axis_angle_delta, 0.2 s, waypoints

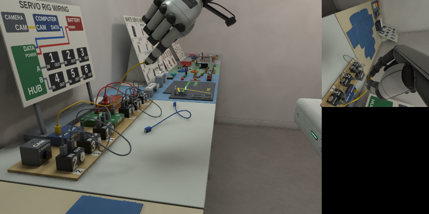R 596 37 271, 68 0 -73, 1 100 0, 0, tips 32 57 174, 33 89 180, 8 53 98, -14 52 85, -30 52 79. Base. Camera 402 775 344, 21 -94 -28, -98 -22 1

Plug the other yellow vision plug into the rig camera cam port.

position: 0.6 4.1 -0.2; rotation: -0.06 0.25 -0.97 2.1; thumb: 0.1 0.6 -0.2; index: -0.1 -0.6 -0.1; middle: 0.0 0.0 0.0; ring: 0.0 -0.1 0.1; little: 0.1 0.0 0.0
